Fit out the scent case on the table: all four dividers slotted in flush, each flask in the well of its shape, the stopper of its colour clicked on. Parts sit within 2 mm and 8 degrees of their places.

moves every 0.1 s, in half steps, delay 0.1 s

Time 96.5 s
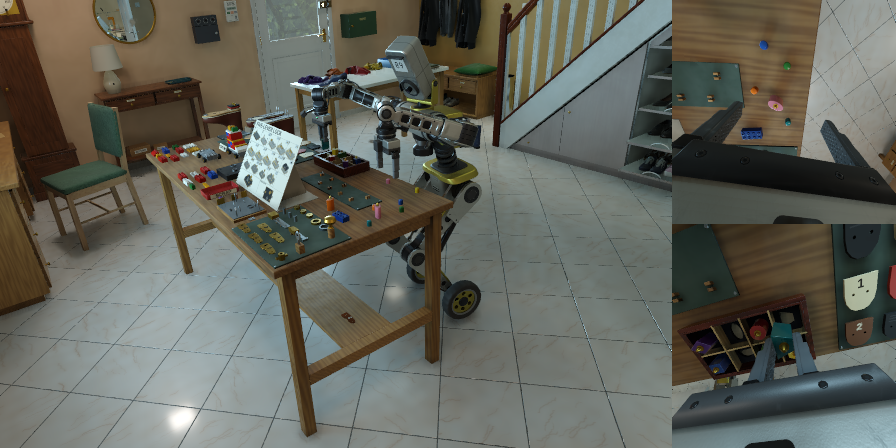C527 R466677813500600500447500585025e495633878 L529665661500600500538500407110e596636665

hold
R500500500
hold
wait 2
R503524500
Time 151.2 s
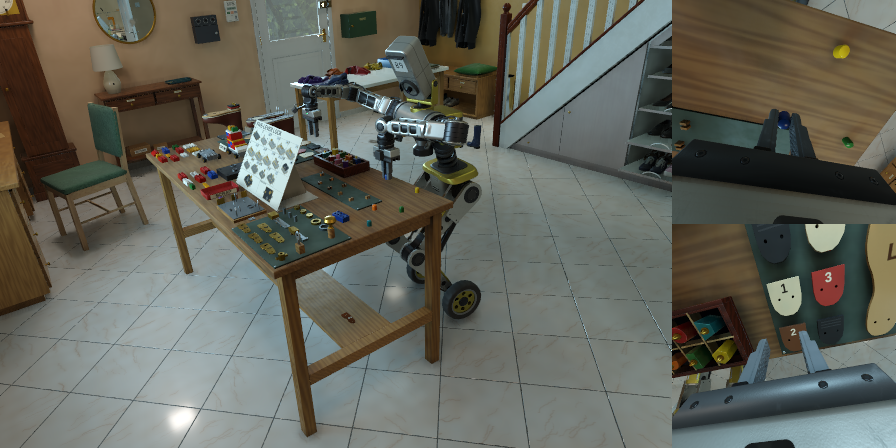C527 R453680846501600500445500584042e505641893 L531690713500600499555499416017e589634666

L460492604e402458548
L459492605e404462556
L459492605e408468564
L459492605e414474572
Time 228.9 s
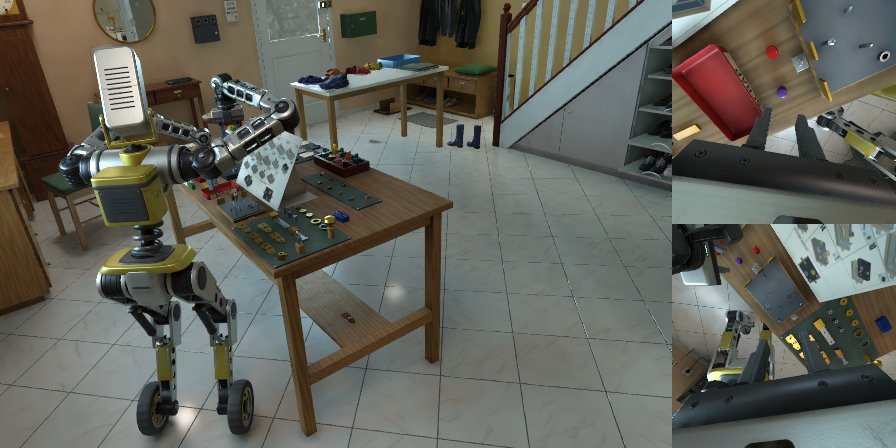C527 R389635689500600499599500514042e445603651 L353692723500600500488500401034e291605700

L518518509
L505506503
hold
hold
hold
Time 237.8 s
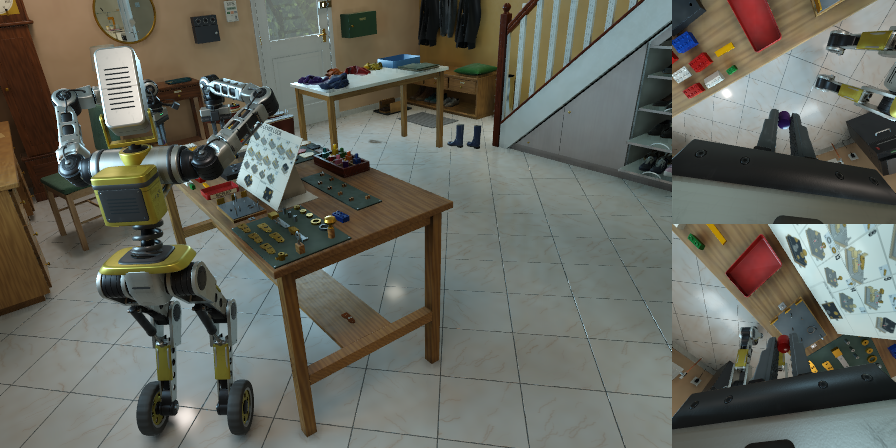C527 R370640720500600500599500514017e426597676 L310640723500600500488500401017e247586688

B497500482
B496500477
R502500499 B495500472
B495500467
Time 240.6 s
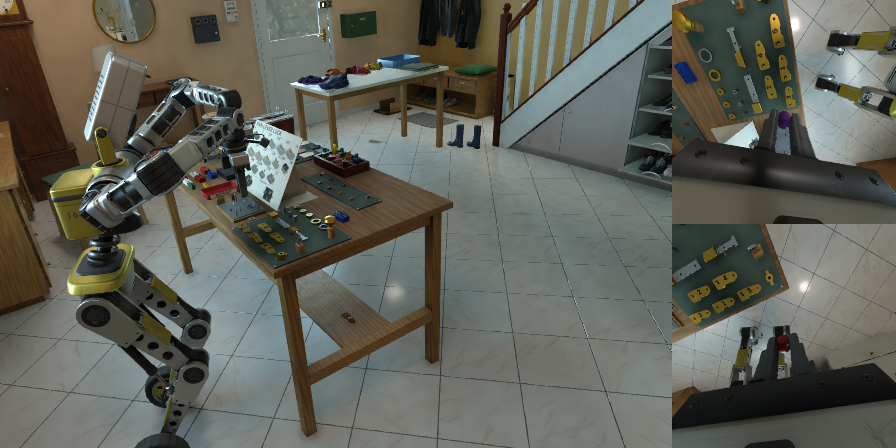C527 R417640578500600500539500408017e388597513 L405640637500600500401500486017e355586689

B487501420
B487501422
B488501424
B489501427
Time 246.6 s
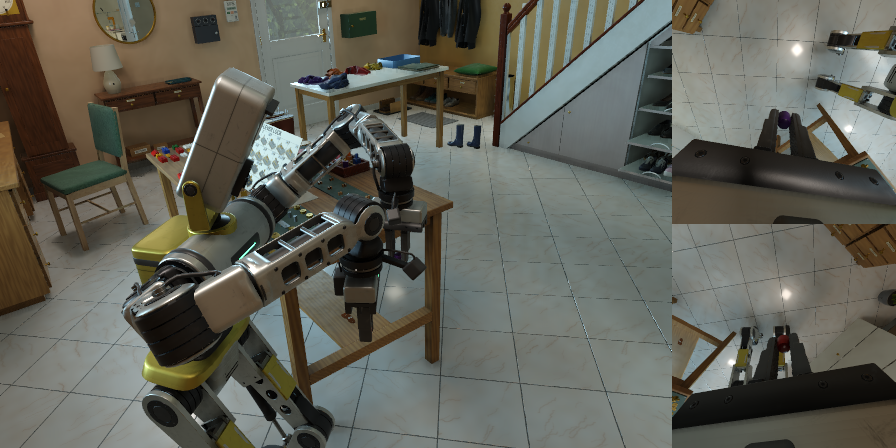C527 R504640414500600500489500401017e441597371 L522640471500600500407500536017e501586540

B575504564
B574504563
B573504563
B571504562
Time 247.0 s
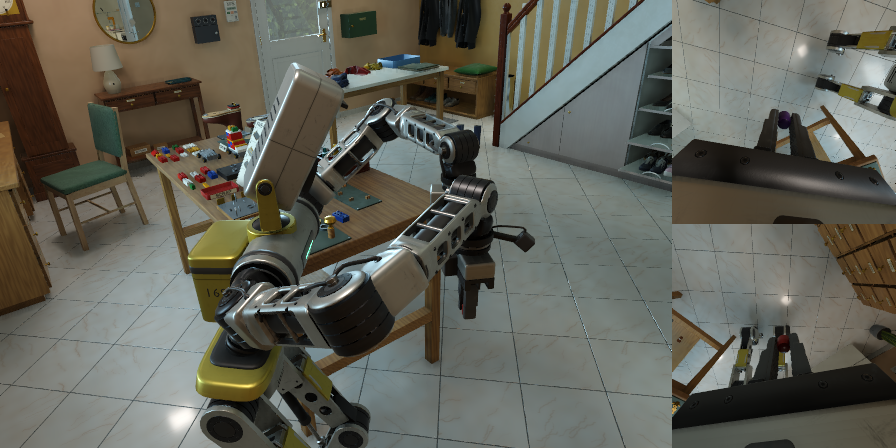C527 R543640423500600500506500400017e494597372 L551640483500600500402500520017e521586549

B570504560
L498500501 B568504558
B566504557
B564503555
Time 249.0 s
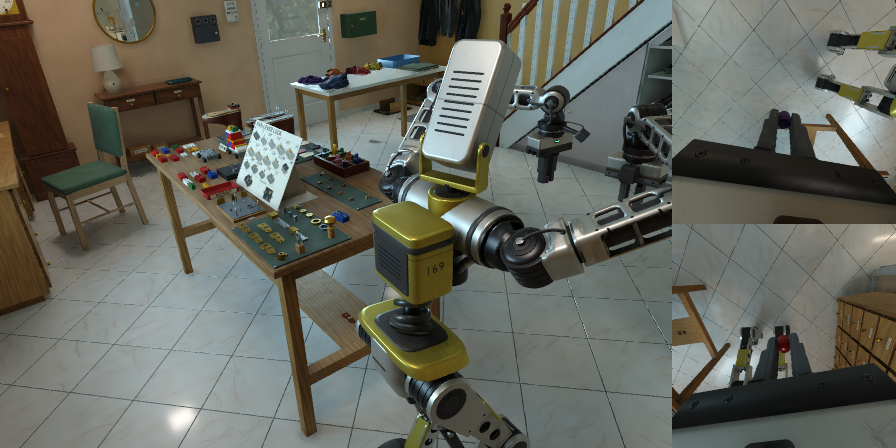C527 R654640506500600500562500421017e643597435 L627640559500600500408500461017e565586596

B503500502
B507500504
B512500507
B516500509
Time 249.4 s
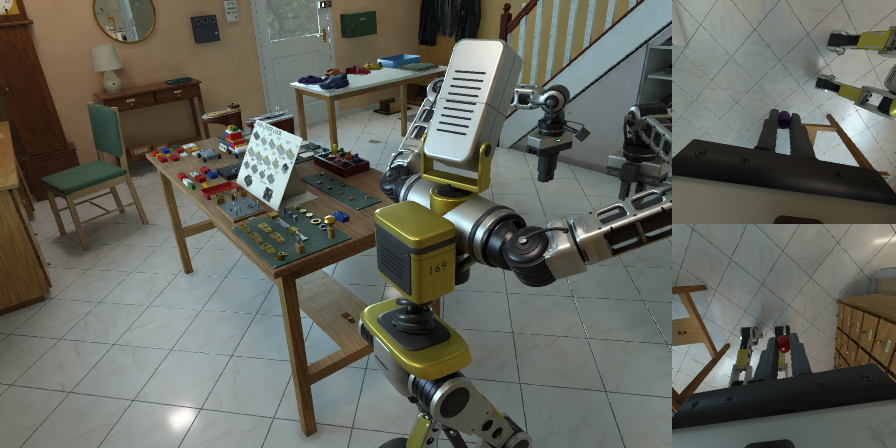C527 R655640507500600500562500422017e645597437 L628640560500600500408500460017e565586597

B519500512
B523500514
R500500500 B527501516
B531501519
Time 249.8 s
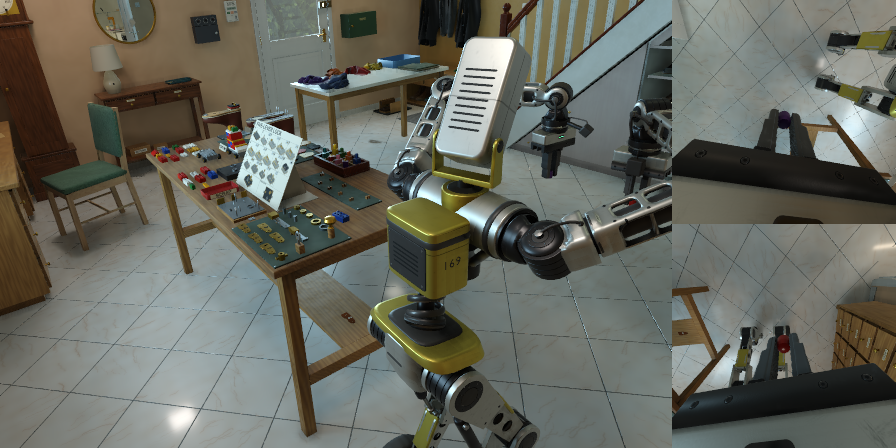C527 R662640514500600500565500424017e654597444 L632640567500600500410500457017e569586601

B534501521
B537500523
B541501525
B544501527
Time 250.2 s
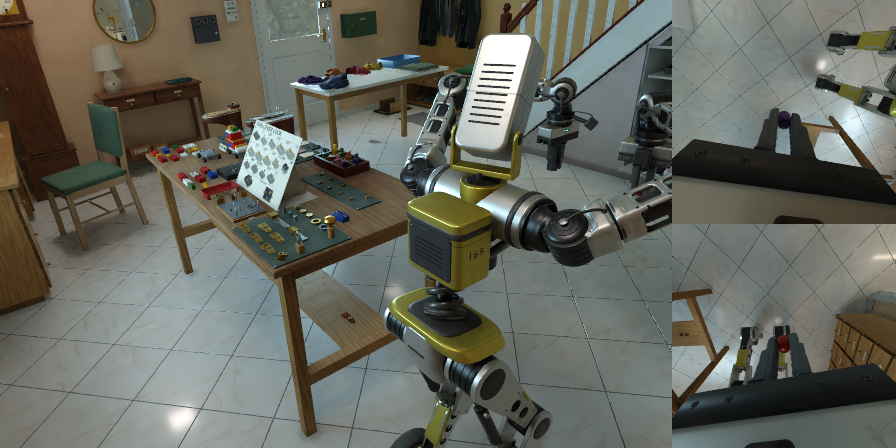C527 R674640531500600500570500429017e670597458 L641640581500600500413500451017e575586610

B547501529
B550501531
B554502533
L500502503 B556502534
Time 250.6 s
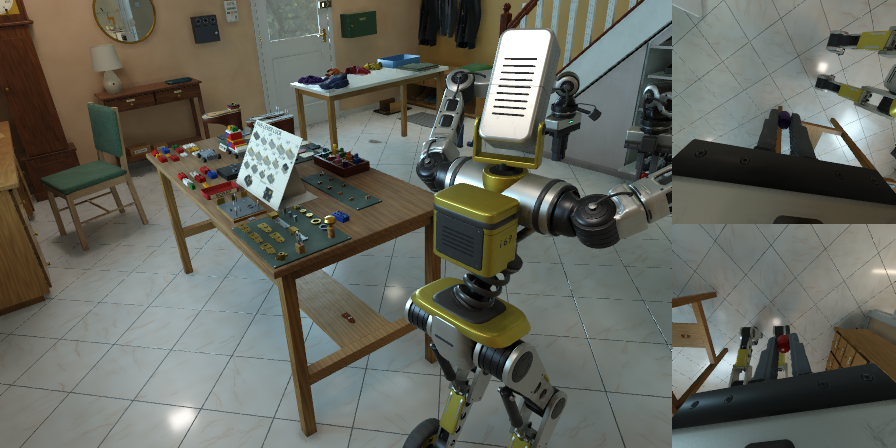C527 R689640553500600500576500435017e690597479 L652640600500600500418500443017e582586622

B559502536
B561502538
B564502539
R500500503 B565502540
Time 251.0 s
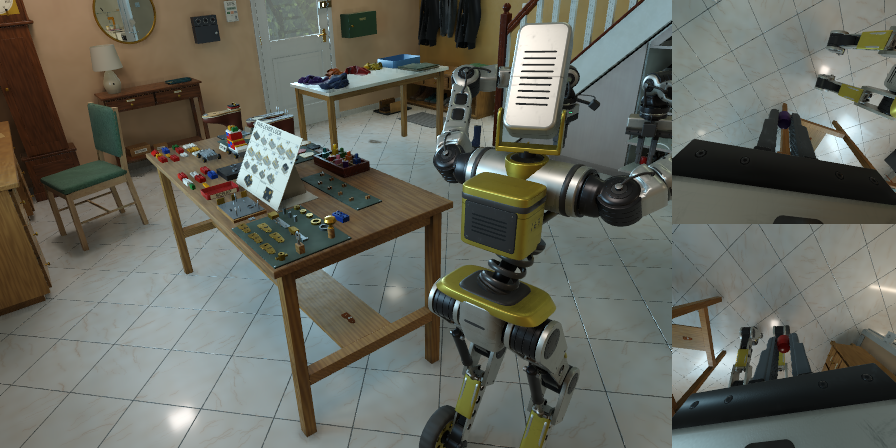C527 R704640582500600500583500444017e713597508 L661640625500600500425500434017e590586639

B567503541
B569503542
B571503544
B572503545
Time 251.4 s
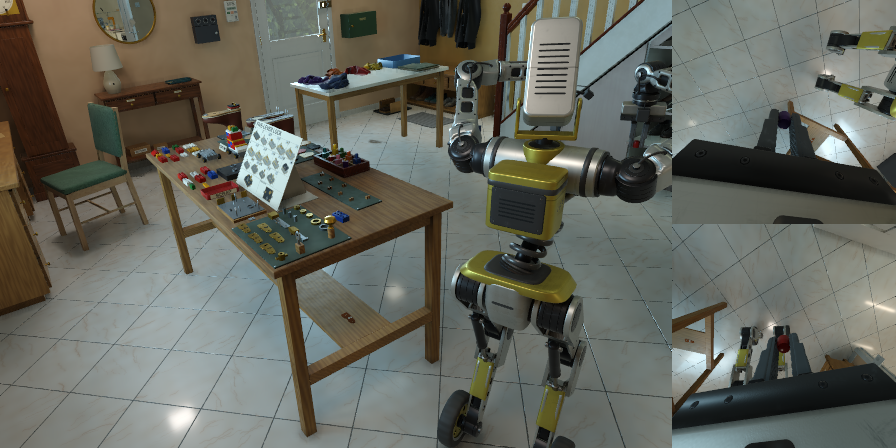C527 R715640613500600500589500454017e735597544 L669640650500600500432500426017e597586659

B573503545
B574503545
B575503546
B576503546
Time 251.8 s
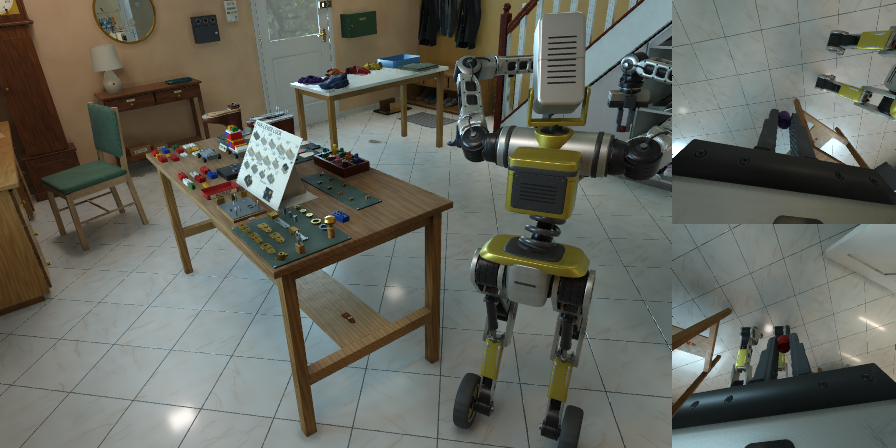C527 R726640657500600500595500468017e753597587 L674640686500600500445500417017e601586681

B576503546
B576503547
B576504547
B575504546
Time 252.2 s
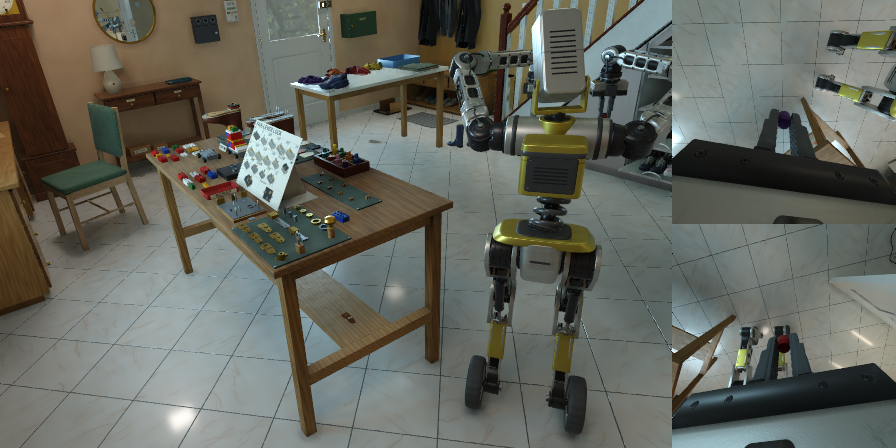C527 R729640698500600500598500482017e767597633 L674640720500600500457500410017e603586704

B575503546
B574503546
B573503545
B572503544
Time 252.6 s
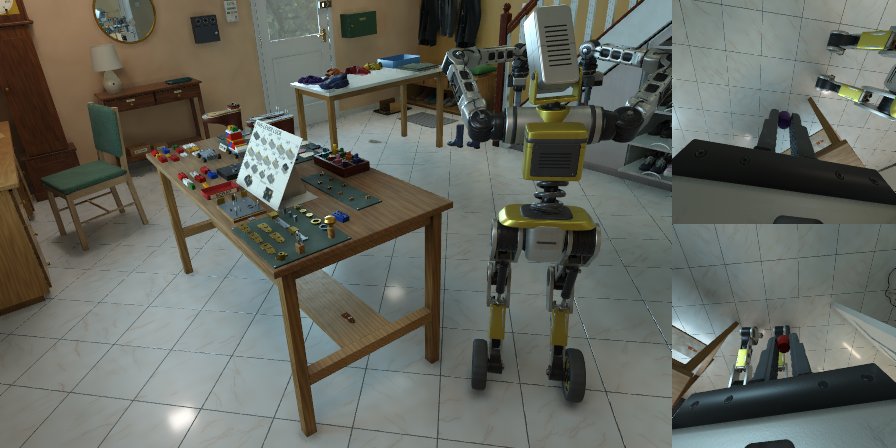C527 R728640734500600500600500494017e773597680 L670640749500600500468500405017e600586728

B571503543
B569502542
B568502542
B566502541
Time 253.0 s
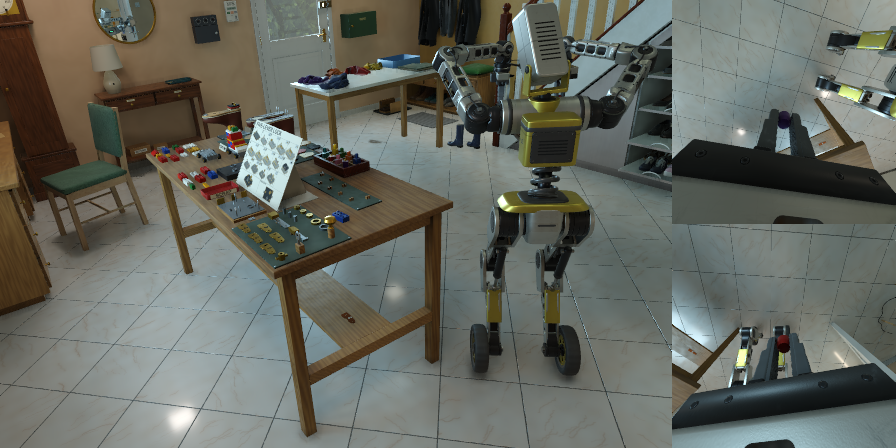C527 R720640777500600500600500509017e773597724 L660640783500600500483500402017e596586749

B564503539
B561502537
B559502536
B556502535
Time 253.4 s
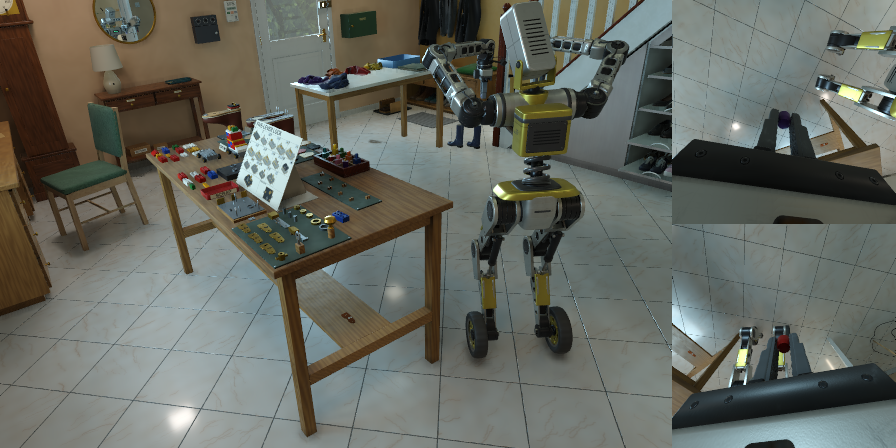C527 R709640810500600500598500520017e768597765 L649640809500600500494500400017e589586768

B553502533
B551501531
B548501529
B544501527
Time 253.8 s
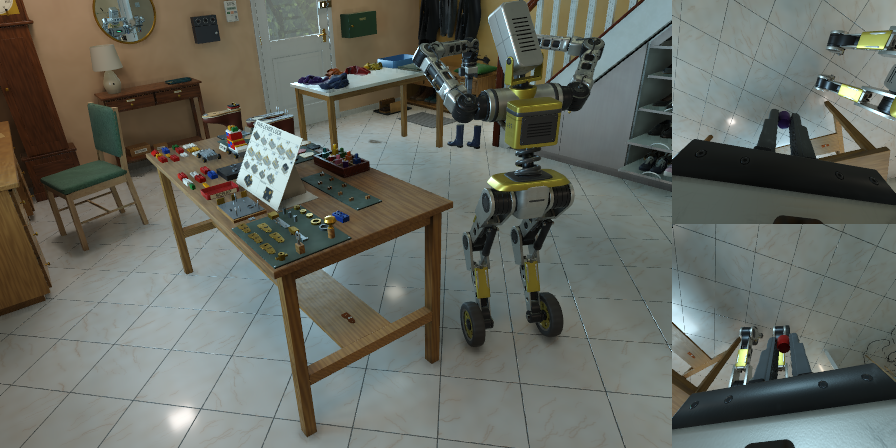C527 R697640836500600500595500530017e760597798 L637640829500600500504500400017e581586783

B541501525
B538501523
B534501521
B531501519
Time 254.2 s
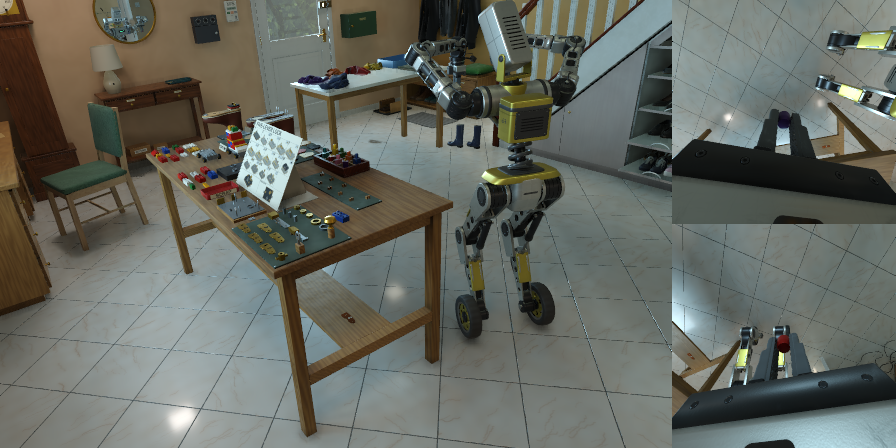C527 R686640855500600500593500537017e751597823 L627640844500600500512500401017e575586794

B527500517
R502500499 L503498500 B523500514
B519500512
B515500510
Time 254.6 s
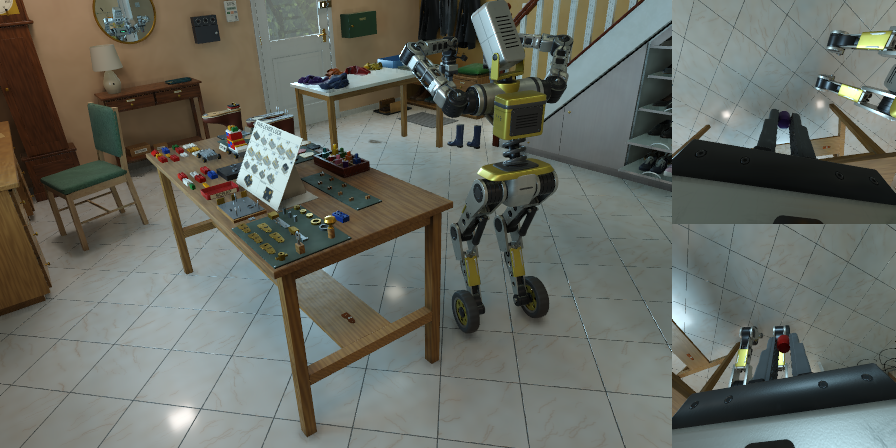C527 R678640867500600500591500541017e745597839 L620640853500600500517500401017e570586801

L499500498 B512500507
B508500504
L500500500
hold
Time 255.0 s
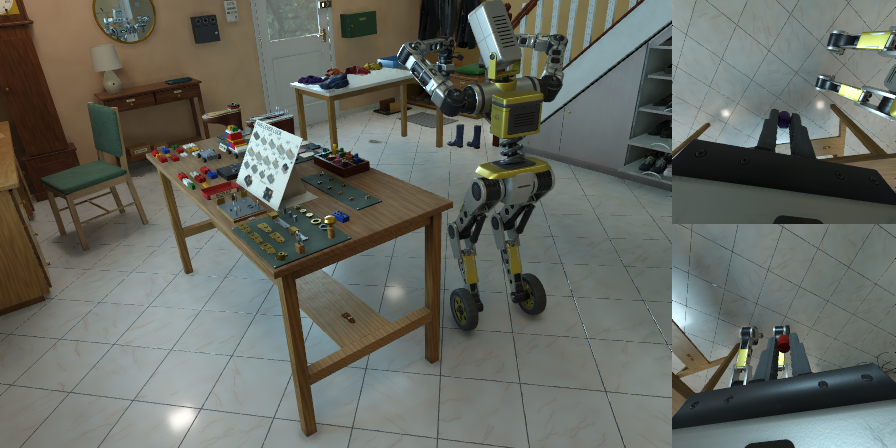C527 R675640872500600500590500543017e742597846 L617640857500600500518500402017e567586804

hold
hold
hold
B500500501
B503500505
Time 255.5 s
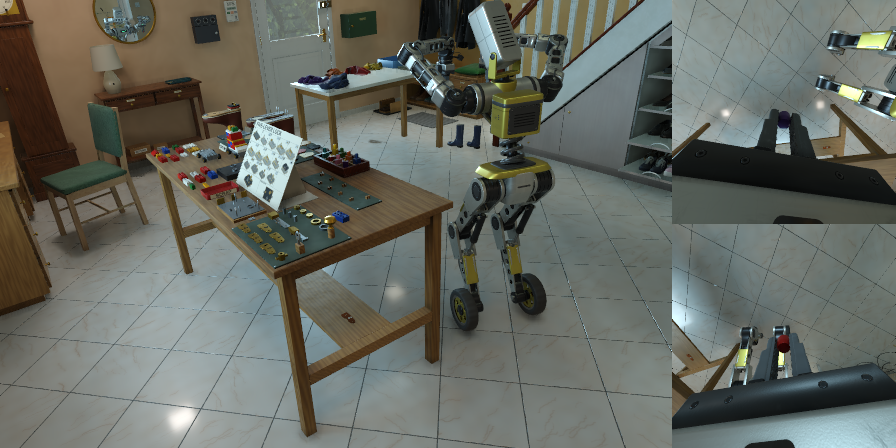C527 R675640871500600500590500543017e742597846 L617640857500600500518500402017e568586804

B507500512
B511500521
B515500529
R497500500 B519501537
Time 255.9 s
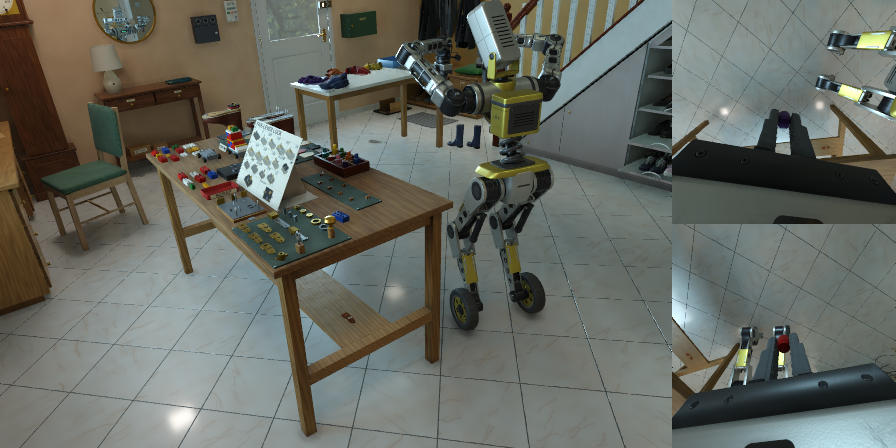C527 R671640874500600500589500546017e738597851 L613640858500600500522500402017e565586803

L497500500 B522501544
B525501550
B529501556
B532502562
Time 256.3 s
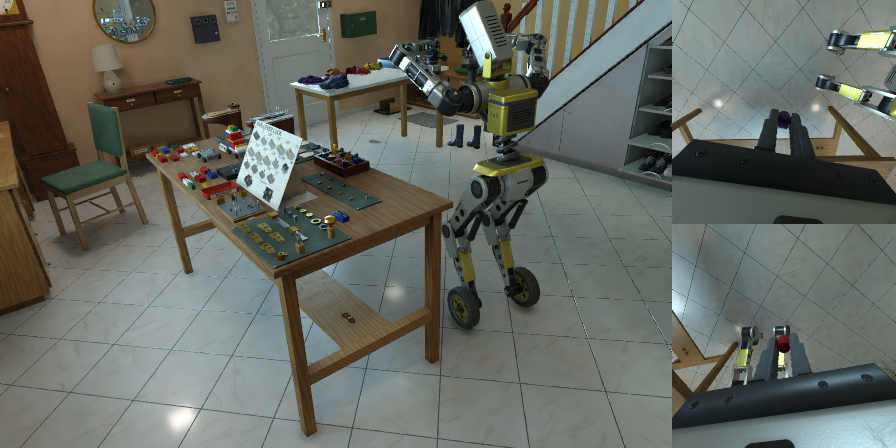C527 R653640883500600500582500557017e723597869 L598640859500600500534500406017e558586799

B535502568
R497500500 B537503572
B538503575
B540503578
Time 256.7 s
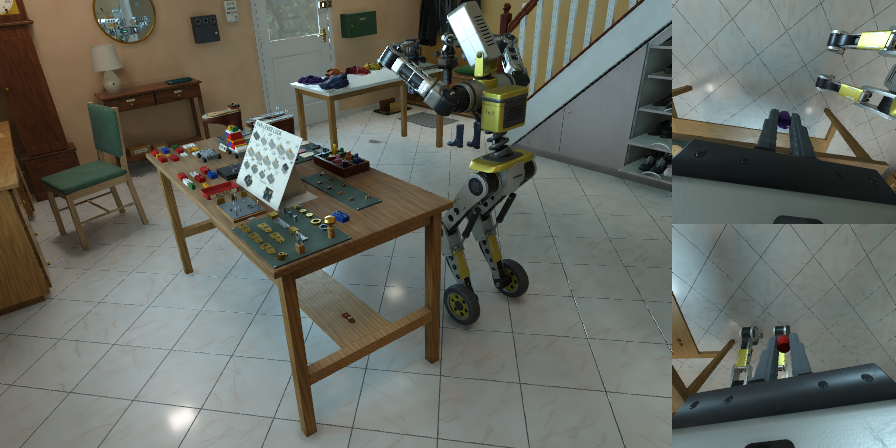C527 R623640893500600500569500572017e694597893 L574640858500600500552500415017e547586791

L499500498 B541503581
B542503583
B542503583
B542503583
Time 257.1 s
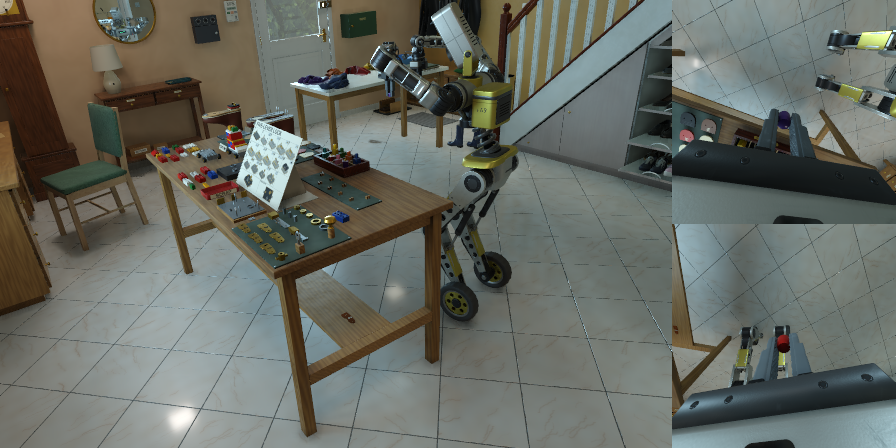C527 R586640896500600500549500587017e654597913 L547640850500600500571500430017e536586779

B542503582
B541503580
B540503578
B538503575
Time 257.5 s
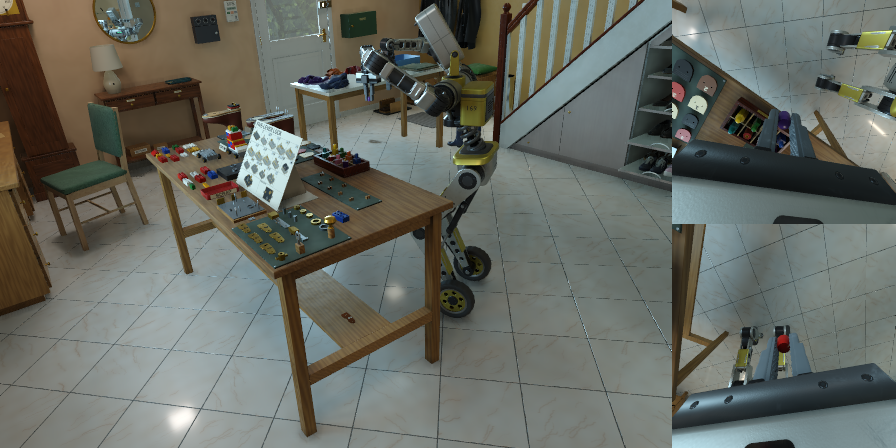C527 R552640891500600500529500596017e610597923 L524640838500600500585500447017e529586764

B536503571
B534502566
B531502561
B528501555
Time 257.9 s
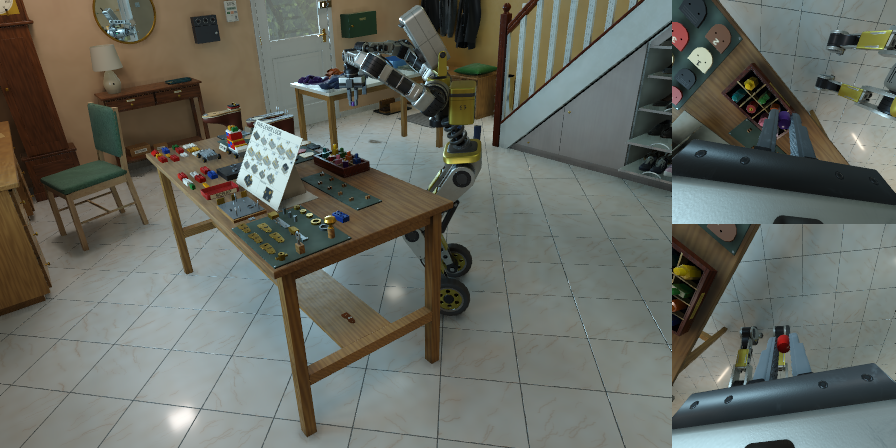C527 R517640876500600500505500600017e570597923 L502640818500600500595500470017e525586749

B525501549
L501500502 B522501542
R501500502 B518501535
B514500527
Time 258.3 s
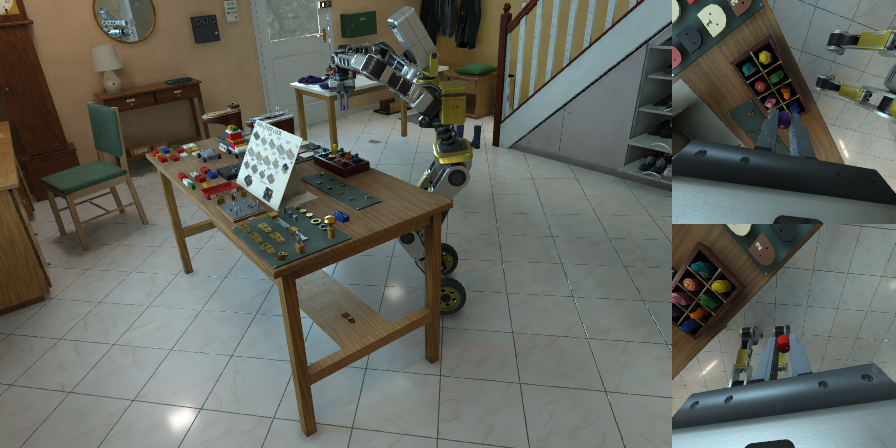C527 R497640863500600500489500599017e543597917 L492640804500600500599500485017e525586739

B509500519
B505500511
R501498502 L501498502
hold
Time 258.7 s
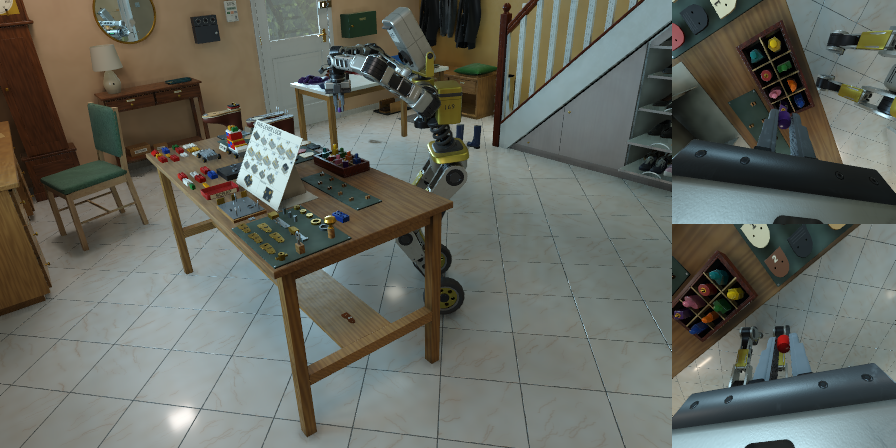C527 R490640857500600500483500599017e532597914 L488640797500600500600500491017e525586735

R501500502 L500500503
hold
hold
hold
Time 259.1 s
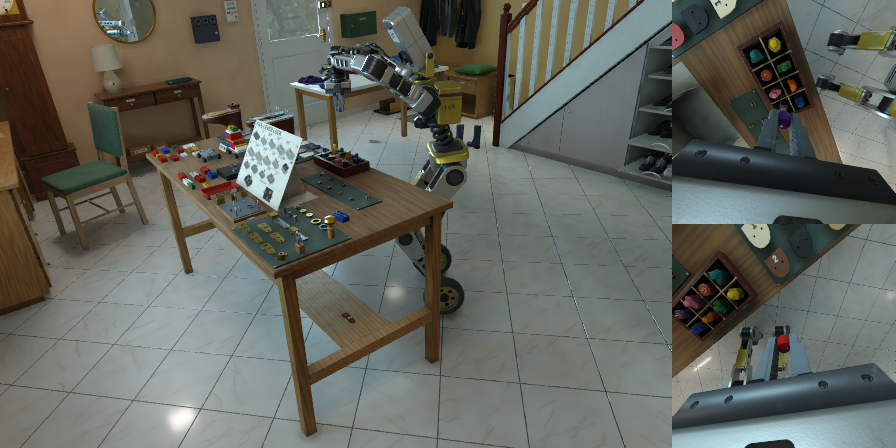C527 R490640858500600500483500599017e533597914 L488640798500600500600500491017e525586736

L501522489
L504548476
L504574463
L505592455
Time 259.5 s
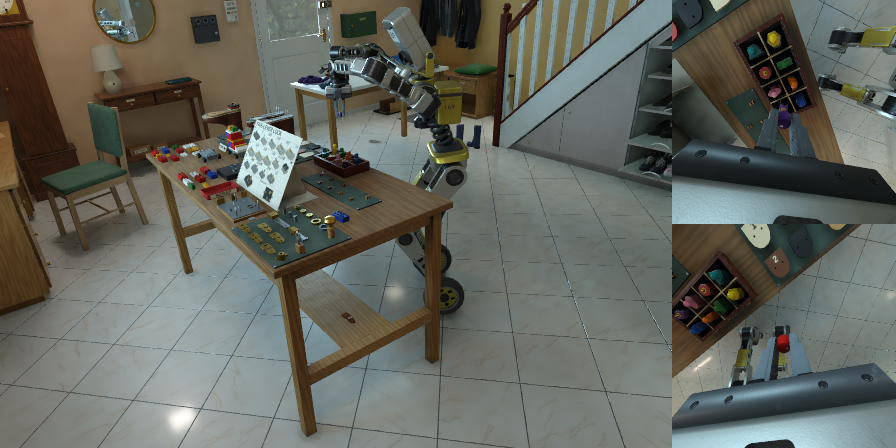C527 R490640858500600500483500599017e532597914 L489647794500600500600500491017e525588733

L505600452e501536456
L507600451
L508598453
L506594454
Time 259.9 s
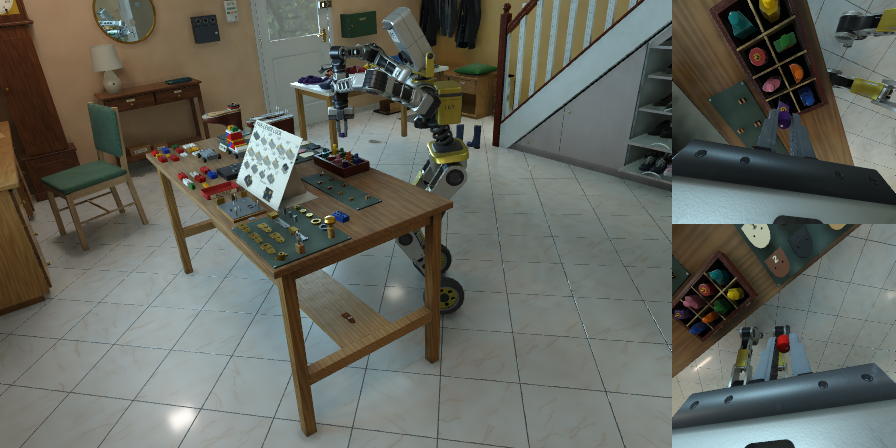C527 R490640858500600500483500599017e532597914 L490666785500600500600500491017e525596723

L504574463
L503550475
L503526488
hold
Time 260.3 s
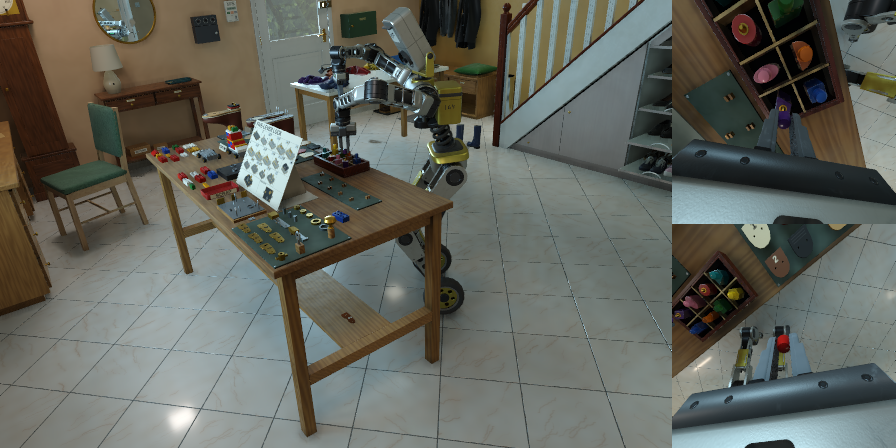C527 R490640858500600500483500599017e532597914 L491683777500600500600500491017e525604717

hold
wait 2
L497512500500502500500e497498505
L496524498
L496526498500502500500
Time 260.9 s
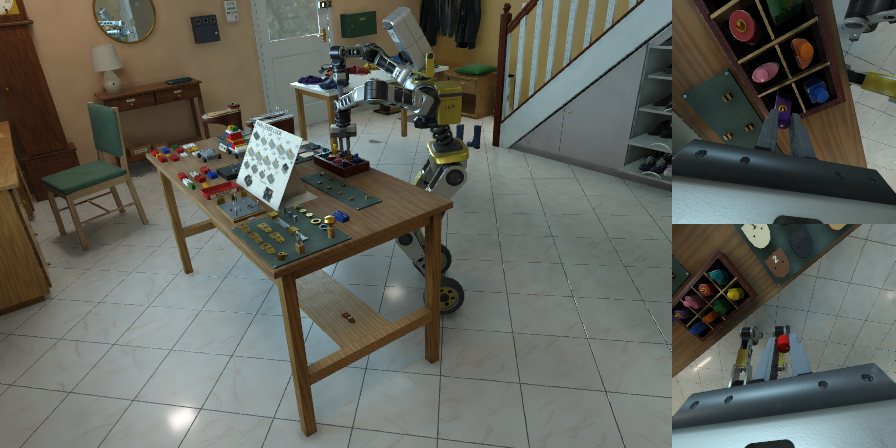C527 R490640858500600500483500599017e532597914 L491684777500600500600500490017e524605717

L499524498
L500520500
L500516500
L500510500
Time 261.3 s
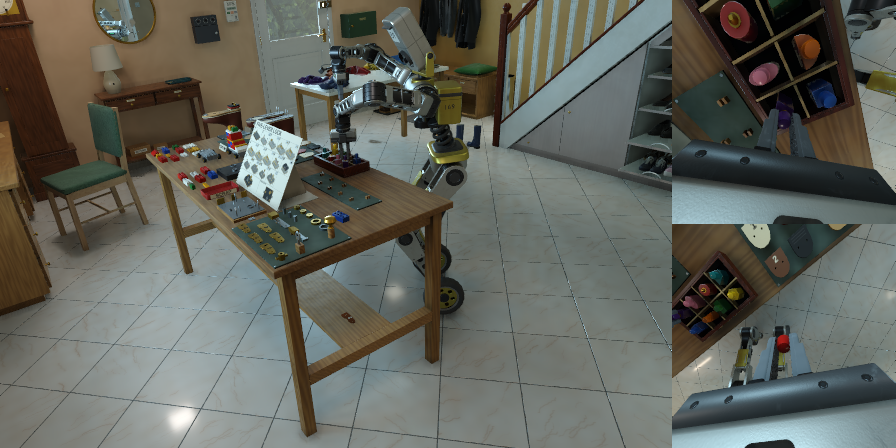C527 R490640858500600500483500599017e532597914 L491689777500600500599500489017e523607718

hold
hold
L502512499
L503520497
L503526497
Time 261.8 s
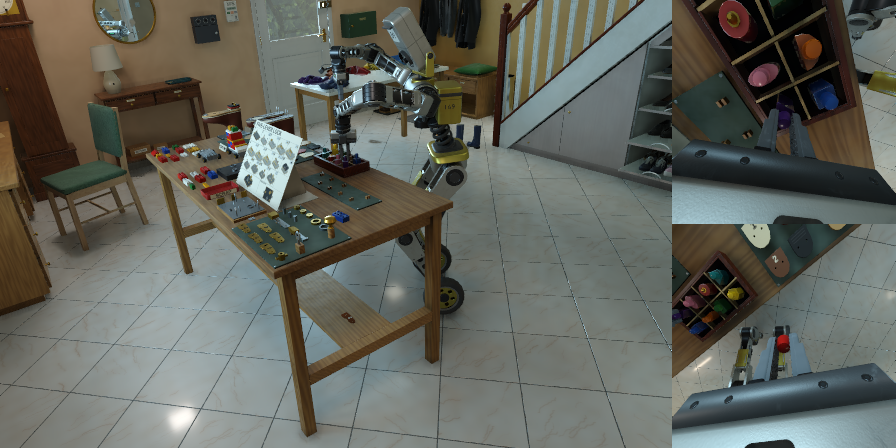C527 R490640858500600500483500599017e532597914 L491690777500600500599500489017e523607718

L505530496
L505530496
L503528497
L500516497
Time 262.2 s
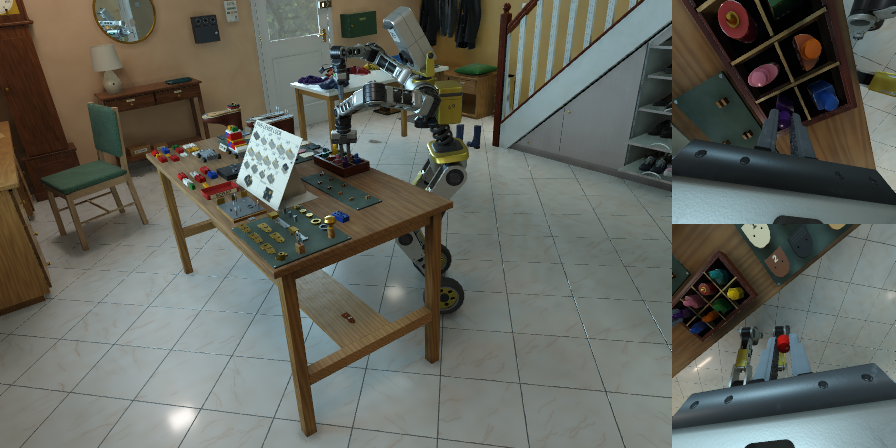C527 R490640858500600500483500599017e532597914 L491690777499600500599501489017e523607718

L499504498
L499494498
L500488500
hold
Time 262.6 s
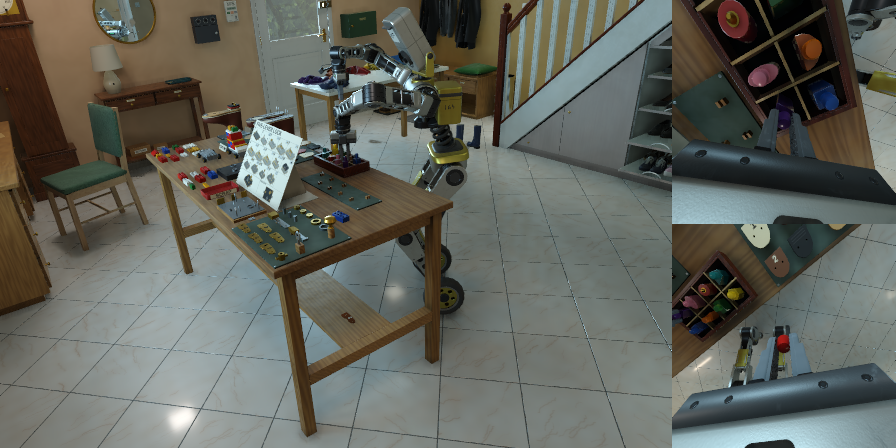C527 R490640858500600500483500599017e532597914 L491690777500600500599500489017e523607718

hold
hold
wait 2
L500506500
L500512500
